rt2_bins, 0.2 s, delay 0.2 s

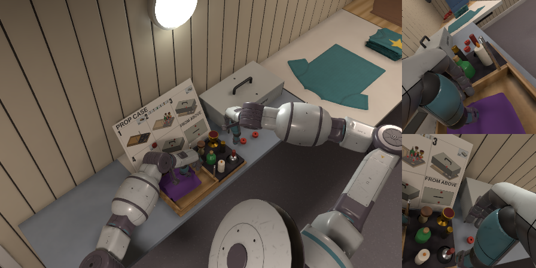R 630 -501 1037, 0 0 -100, 87 -50 0, 60, tips 22 18 153, 30 98 154, 6 98 154. L 705 -346 847, 0 -21 -98, 0 98 -21, 25, tips 21 -35 154, 30 -80 155, 6 -81 155. Base. Camera -5 272 2230, 46 -44 -77, -68 -73 0

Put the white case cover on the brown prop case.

0 128 128 128 128 128 128 127 128 128 128 128 128 128 128 128 128 124 137 147 131 130 147 182 128 128 128 128 128 128 128 128 128 128 128 128
